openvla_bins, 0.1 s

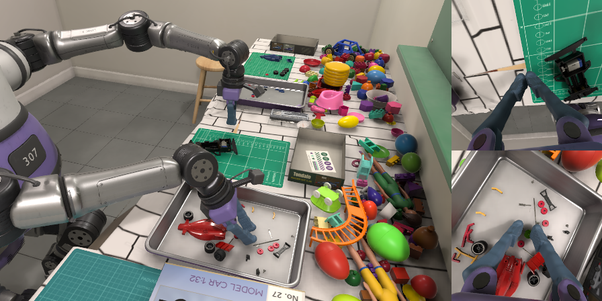R 48 175 704, 50 71 49, -3 58 -81, 16. L 19 -96 1032, -2 81 58, -17 57 -80, 0. Camera 573, 2 -81 -58

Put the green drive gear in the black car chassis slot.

128 128 127 128 128 128 41 128 128 128 128 128 128 0
